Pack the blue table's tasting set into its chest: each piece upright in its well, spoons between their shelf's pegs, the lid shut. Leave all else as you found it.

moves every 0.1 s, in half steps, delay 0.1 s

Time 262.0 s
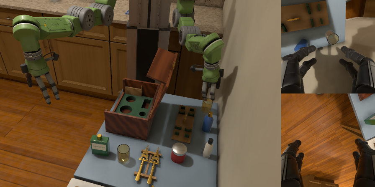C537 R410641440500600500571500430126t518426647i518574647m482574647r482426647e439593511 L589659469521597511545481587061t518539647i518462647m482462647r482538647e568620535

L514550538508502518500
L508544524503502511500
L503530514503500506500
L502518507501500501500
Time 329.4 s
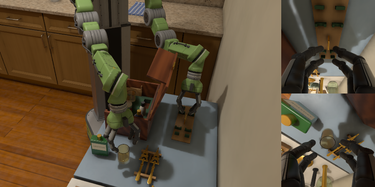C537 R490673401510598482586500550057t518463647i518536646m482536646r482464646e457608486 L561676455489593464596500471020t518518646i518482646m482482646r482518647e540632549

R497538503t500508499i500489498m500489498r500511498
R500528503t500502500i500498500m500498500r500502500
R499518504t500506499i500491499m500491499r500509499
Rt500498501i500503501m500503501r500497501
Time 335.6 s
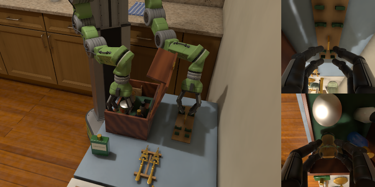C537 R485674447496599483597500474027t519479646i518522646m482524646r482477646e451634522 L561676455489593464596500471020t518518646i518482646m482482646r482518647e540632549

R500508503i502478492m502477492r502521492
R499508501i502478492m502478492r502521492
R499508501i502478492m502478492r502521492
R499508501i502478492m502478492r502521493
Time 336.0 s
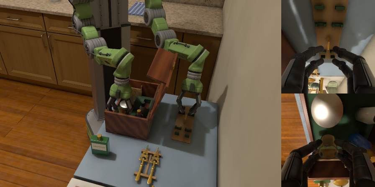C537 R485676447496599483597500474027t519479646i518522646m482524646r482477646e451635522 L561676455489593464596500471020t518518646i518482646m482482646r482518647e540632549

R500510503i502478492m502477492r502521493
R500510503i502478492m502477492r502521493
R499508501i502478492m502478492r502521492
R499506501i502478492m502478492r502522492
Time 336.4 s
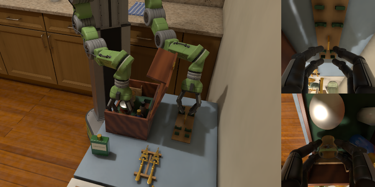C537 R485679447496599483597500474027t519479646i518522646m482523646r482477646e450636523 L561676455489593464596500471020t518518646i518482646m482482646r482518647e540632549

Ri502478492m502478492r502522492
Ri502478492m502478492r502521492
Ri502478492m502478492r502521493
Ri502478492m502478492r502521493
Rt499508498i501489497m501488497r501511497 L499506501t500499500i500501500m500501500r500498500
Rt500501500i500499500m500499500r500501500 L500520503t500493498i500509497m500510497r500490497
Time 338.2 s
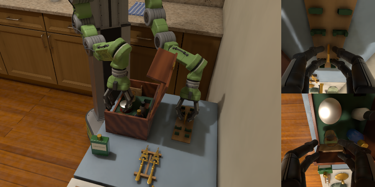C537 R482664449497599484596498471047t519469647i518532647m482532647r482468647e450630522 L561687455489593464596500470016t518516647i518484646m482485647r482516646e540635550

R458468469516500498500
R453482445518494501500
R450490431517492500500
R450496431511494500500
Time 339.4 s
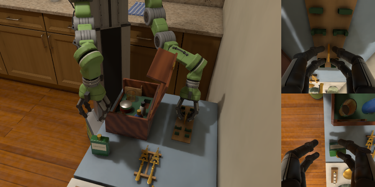C537 R461658426500600501597500474047t518469647i518532647m482531647r482468647e445614498 L561687455489593464596500471015t518516647i518485647m482485646r482516646e540635550

hold
hold
hold
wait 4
Lt500494500i500506500m500505500r500496500
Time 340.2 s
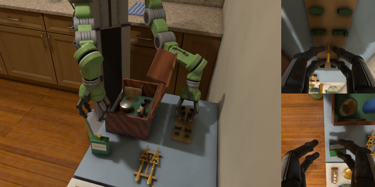C537 R461658426500600500597501474047t518469647i518532647m482531647r482468647e445615499 L561687455489593464596500471015t518516647i518485647m482485646r482516646e540635550

hold
Li500506500r500496500
Lt500494500i500506500m500505500r500495500
Lt500499500i500506500m500505500r500495500
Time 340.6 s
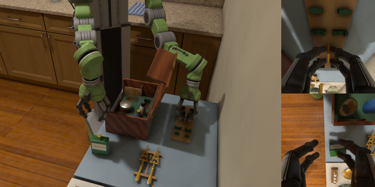C537 R461658426500600500597501474047t518469647i518532647m482531647r482468647e445615499 L561687455489593464596500471004t518510647i518490647m482489646r482512646e540635550

Li500503499m500505500
Lt500498499m500501500r500499500
R500498503 Lt500490496i500511495m500508496r500491496
Lt500484493i500519491m500516491r500483491
Lt500481491i500525487m500522488r500477488
L502490504m500522488
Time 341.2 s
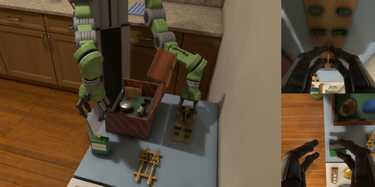C537 R461658426500600500597501474047t518469647i518532647m482531647r482468647e445615499 L561687455489593464596500471000t518508647i518492647m482492646r482509646e540635550

L502478510500498500500t500483491i500524487r500479489
L503466523498494496500
L507456539498490493500
L510454559497484492500
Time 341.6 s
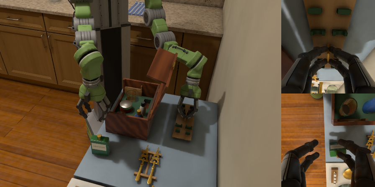C537 R461658425500600501597501474047t518469647i518532647m482531647r482468647e445615499 L561684457491593464596499472000t518508647i518493647m482493646r482508646e539636552

L515454577497478489500
L518458591497476486500
L518462597498474484500
R500498503 L515464600500472486500
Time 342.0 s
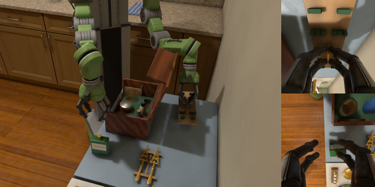C537 R461658426500600501597501474047t518469647i518532647m482531647r482468647e445615499 L564674473504592461599490487000t518508647i518493647m482493646r482508646e534641566

L508464602500474489500
L497466602501480490500
L484466601503484494500
L470466598503488500500
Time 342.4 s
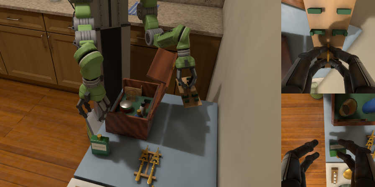C537 R461658426500600501597501474047t518469647i518532647m482531647r482468647e445614498 L566667494520590462598481505000t518508647i518493647m482493646r482508646e527644583

L460466594503494503500
L449466589503500506500
L440468584503504511500
L433470577503506514500
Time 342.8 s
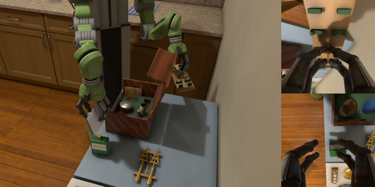C537 R461658426500600501597501474047t518469647i518532647m482531647r482468647e445614498 L557659515521591464598482510000t518508647i518493647m482493646r482508646e520642599

L424470568505510515500
L418468555505512515500
L416468533502512516500
L417470506500514514500
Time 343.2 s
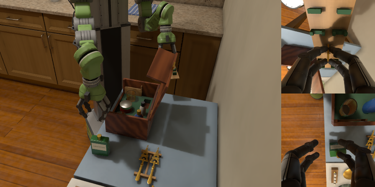C537 R461658426500600501597501474047t518469647i518532647m482531647r482468647e445614498 L540652529509593465600491503000t518508647i518493647m482493646r482508646e516635614

L417474480500514511500
L421476453500514508500
L427478431499514504500
L436482417497512503500
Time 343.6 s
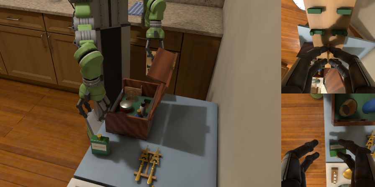C537 R461658426499600500597501474047t518469647i518532647m482531647r482468647e445615498 L523647525499593464600498494000t518508647i518493647m482493646r482508646e520630612

L442484410496510502500
L448484407496510502500
L451486407496510502500
L451488407496510502500
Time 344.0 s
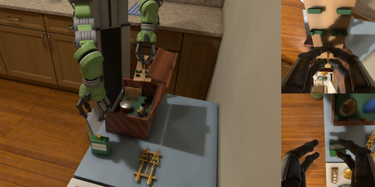C537 R461658426499600500597501474047t518469647i518532647m482531647r482468647e445615498 L511644505496593464599499486000t518508647i518493647m482493646r482508646e520627592

L448490407494510500500
L451494409494510500500
L452498414496508502500
L454508423499508501500
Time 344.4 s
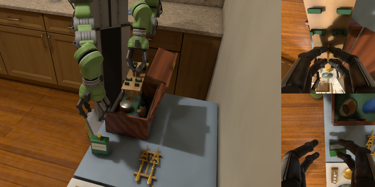C537 R461658426499600500597501474047t518469647i518532647m482531647r482468647e445615499 L500642485493593463598498479000t518508647i518493647m482493646r482508646e516624573

L457522437500506503500
L468532456500504503500
L481538474
L490534488
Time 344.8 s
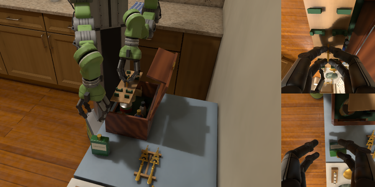C537 R461658425500600500597501474047t518469647i518532647m482531647r482468647e445615499 L492647470491593465597500475000t518508647i518493647m482493646r482508646e513622560

L497524497
L499512501
L500506503
hold
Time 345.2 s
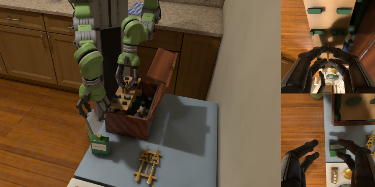C537 R461658426500600500597501474047t518469647i518532647m482531647r482468647e445615499 L490653468490593464597500474000t518508647i518493647m482493646r482508646e512625560

hold
L501498501
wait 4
L502498504
hold
hold
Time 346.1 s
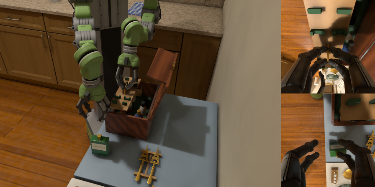C537 R461658426500600500597501474047t518469647i518532647m482531647r482468647e445615499 L490654468490593464597500474000t518508647i518493647m482493646r482508646e512625560

hold
L501500501500502500500
L504502498499502501500
L504506498494502503500
L503508500
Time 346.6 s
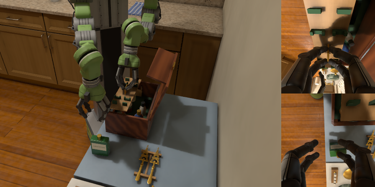C537 R461658426500600500597501474047t518469647i518532647m482531647r482468647e445615499 L491654467489592463596501473000t518508647i518493647m482493646r482508646e513626560

L501508501496500502500
L502508504
L502508507
L503506506500500500500
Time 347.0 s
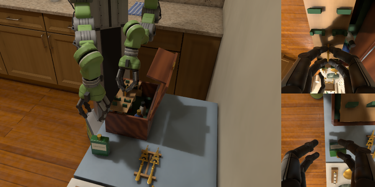C537 R461658426500600500597501474047t518469647i518532647m482531647r482468647e445615499 L491657467488591461596501473000t518508647i518493647m482493646r482508646e513628562

L502508504503500500500
L500510503
L499508501504500498500
L497508500
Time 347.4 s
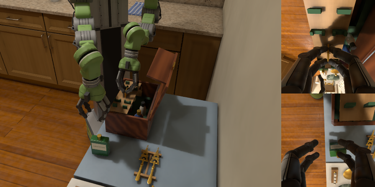C537 R461658426500600500597501474047t518469647i518532647m482531647r482468647e445615499 L491659468488592463596501473000t518508647i518493647m482493646r482508646e513628562

L496508502504500498500
L496508504
L497506503
L499506501500500500500
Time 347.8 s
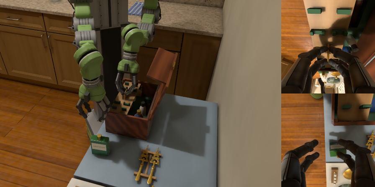C537 R461658426500600500597501474047t518469647i518532647m482531647r482468647e445615499 L490661468489593465596501473000t518508647i518493647m482493646r482508646e513628561

L500508503
L500510503
L500510503
L500508503
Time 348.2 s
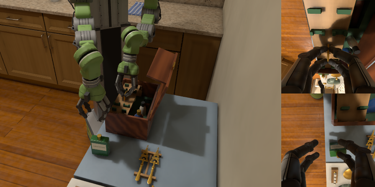C537 R461658426500600500597501474047t518469647i518532647m482531647r482468647e445615499 L490663467490593466596501473000t518508647i518493647m482493646r482508646e513629561

L503508503
L503508503
L503510503
L500510503
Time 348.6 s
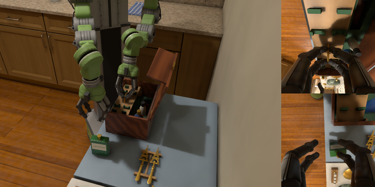C537 R461658426500600500597501474047t518469647i518532647m482531647r482468647e445615499 L490666467489593466596501473000t518508647i518493647m482493646r482508646e513630561

L500508503
L500506503
hold
L502500504
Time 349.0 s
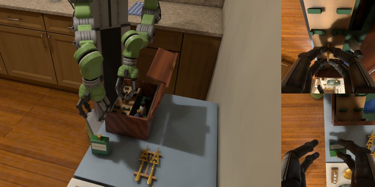C537 R461658426500600500597501474047t518469647i518532647m482531647r482468647e445615499 L490668467489593465596501473000t518508647i518493647m482493646r482508646e513630562

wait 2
R494490500 Lt500492496i500513494m500511495r500489495
R484482496 L500498503t500501500i500501500m500501500r500499500
R474474489 Li500499500m500499500r500501500
R469468487 Lt500501500i500498500m500498500r500501500
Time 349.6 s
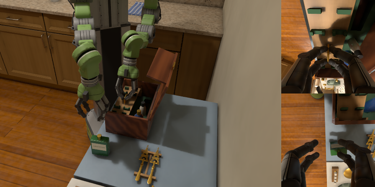C537 R459656425500600500597501474047t518469647i518532647m482531647r482468647e444613498 L490668467489593465596501473001t518509647i518492647m482492646r482509646e513630562

R464464485 Lt500501500i500498500m500498500r500502500
R461464485 L501496501t500502500i500498500m500498500r500502500
R467468488 L501486501t500505500i500495500m500496500r500505500
R476474491 L500472503t500504499i500496499r500504500
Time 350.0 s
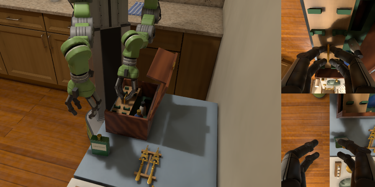C537 R452650421500600501597500474047t518469647i518532647m482531647r482468647e441608495 L490667467490593466596501473005t518511647i518490647m482490646r482511646e513630562

R486482495 L502454504r500502500
R492490500 L503442503
R496492502 L501442501
L500450503
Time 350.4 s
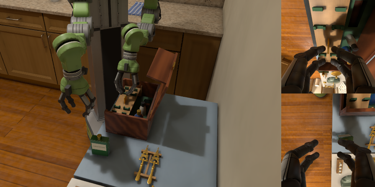C537 R448646419500600501597500474047t518469647i518532647m482531647r482468647e440605493 L490659467489593465596501473013t518514646i518486646m482486646r482514646e513627560

L500464503
R500498503 L500480503
L501490501
L501492501
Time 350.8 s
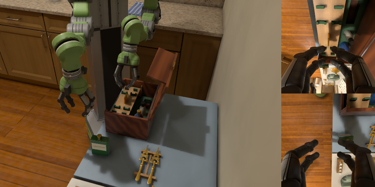C537 R448646419500600500597501474047t518469647i518532647m482531647r482468647e439604493 L490651467489593465596501473013t518515646i518486646m482486646r482514646e512623558

hold
hold
hold
B500499501
B499494506
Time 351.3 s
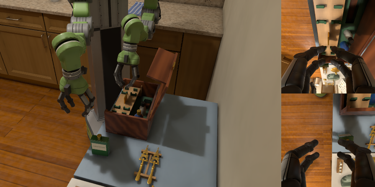C537 R448646419500600500597501474047t518469647i518532647m482531647r482468647e439604493 L490650467489593466596501473013t518515646i518486646m482486646r482514646e512623558

B498488512
B498482519
L496500502501500499500 B497476525
B497469532
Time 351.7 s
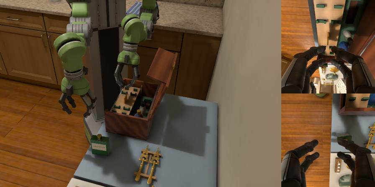C537 R450645417499600500597501478047t518469647i518532647m482531647r482468647e439604490 L490650467490593465597501476013t518515646i518486646m482486646r482514646e509623558

B496464537
B496459543
B495455547
B495451552
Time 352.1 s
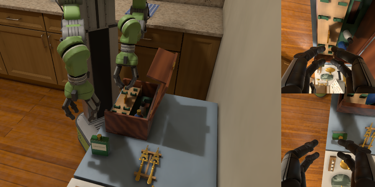C537 R455646411499600500599501488047t518469647i518532647m482531647r482468647e436604482 L490650464495594465599501487013t518515646i518486646m482486646r482514646e498622557

B495447555
B495444559
B495441562
B495439563
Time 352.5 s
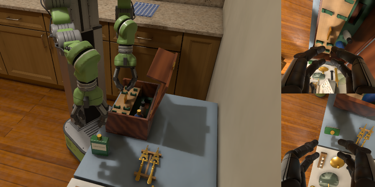C537 R464645402499600500600501505047t518469647i518532647m482531647r482468647e434604470 L490650461501593465600501504013t518515646i518486646m482486646r482514646e483622554

B495437565
B495437566
B495438566
B495438565
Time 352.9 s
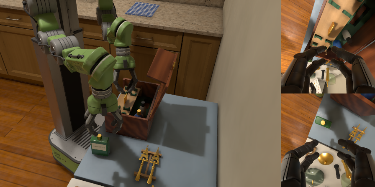C537 R477646394499600500597501525047t518469647i518532647m482531647r482468647e434604454 L490650457508594465597501523013t518515646i518486646m482486646r482514646e466622547

B495438564
B495441561
B495444559
B495447556
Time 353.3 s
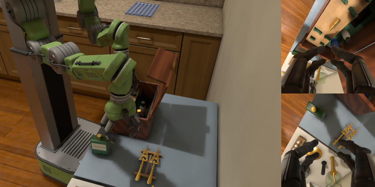C537 R491646389499600500590501543047t518469647i518532647m482531647r482468647e437604440 L492650453514594468591501541013t518515646i518486646m482486646r482514646e450622536

B496450552
B496454548
B496459543
B496464538
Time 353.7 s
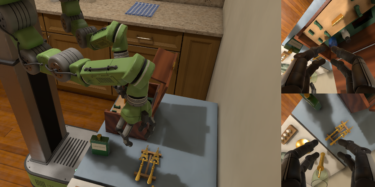C537 R503646386499600500582501557047t518469647i518532647m482531647r482468647e442604429 L494650450519594470583501555013t518515646i518486646m482486646r482514646e440622526

B496470532
B497475526
B498481520
B499487513
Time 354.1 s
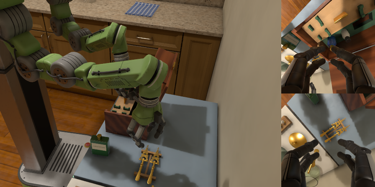C537 R511646386499600500576501565047t518469647i518532647m482531647r482468647e446604422 L495650448522594472577501564013t518515646i518486646m482486646r482514646e433622519

B499494507
hold
hold
hold
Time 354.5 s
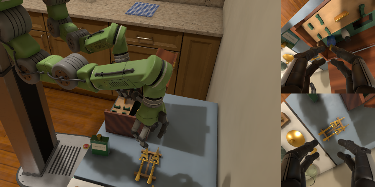C537 R513646386499600500575501567047t518469647i518532647m482531647r482468647e447604420 L496651448523594473575501566013t518515646i518486646m482486646r482514646e432622517

hold
hold
hold
hold
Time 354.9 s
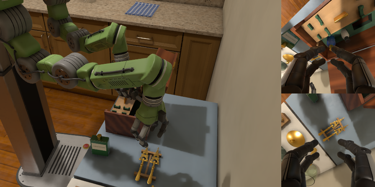C537 R513646386499600500575501567047t518469647i518532647m482531647r482468647e447604420 L496650448523594473576501566013t518515646i518486646m482486646r482514646e432622517

hold
Rt500501500 L497498506
R500502506501504501500t500505500i500495500m500495500r500505500 L489502512
R504508507503510503500 L481506520
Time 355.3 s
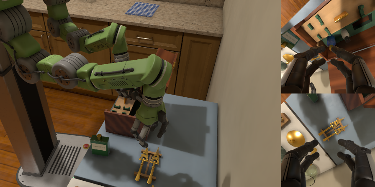C537 R513646386499600500575501567047t518469647i518532647m482531647r482468647e447604420 L496650449523594473576501566013t518515646i518486646m482486646r482514646e432622517

R507514510504518501500t500505500i500495500m500495500r500505500 L468512533
R510520515507522501500t500504500i500495500m500495500r500505500 L460516545
R512526519509528503500t500504499i500494499m500494499r500505499 L449522557
R512530522510532504500t500512497i500483495m500483495r500517495 L441526565
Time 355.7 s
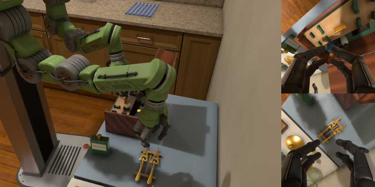C537 R515649388498600504582500557035t518475647i518526647m482526647r482474647e449606419 L490653455523593473575501566013t518515646i518486646m482486646r482514646e426626523

R513534524510534504500t500502499i500497499m500497499r500503499 L434528570
R515534525510536504500t500498501i500502501m500502501r500498501 L431530573
R513534524513536504500 L431530575
R511534524511536503500 L433530574
